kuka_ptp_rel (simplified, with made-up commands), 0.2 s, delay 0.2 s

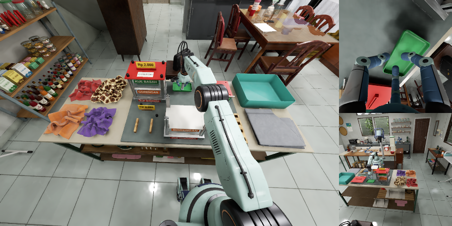R joints -11 67 29 -2 66 13, 714 148 875, 16 3 -99, 99 -3 16, 30, tips 0 -23 146, 20 12 147, -20 12 146. Torso joints 270. Base. Camera 43 213 1507, 55 3 -84, 5 -100 0

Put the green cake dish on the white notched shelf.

PTP_REL {A1 0.39, A2 0.47, A3 0.01, A4 0.26, A5 -0.48, A6 -1.21}
